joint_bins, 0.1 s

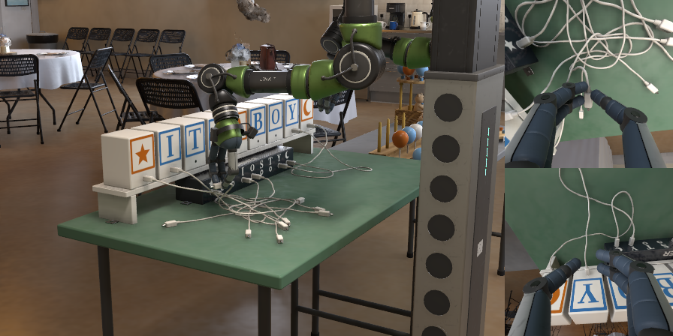R joints 2 -21 120 -39 -84 -88, 381 -299 992, 26 1 -97, 0 100 0, 22, tips 0 -20 146, 12 19 146, -12 19 147. L joints 12 -10 98 -23 -112 -42, 354 313 899, 13 -2 -99, -89 45 -13, 5, tips 0 11 145, 12 -10 147, -12 -13 147. Torso joints 813. Base. Camera -579 1659 1328, 52 -82 -24, -85 -53 -1

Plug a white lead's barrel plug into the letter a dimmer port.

128 128 128 128 128 128 43 128 128 128 128 128 128 128 128 128 112 128 127 125 133 117 0 128 128 128 128 128 128 128 128 128 128 128 128 128
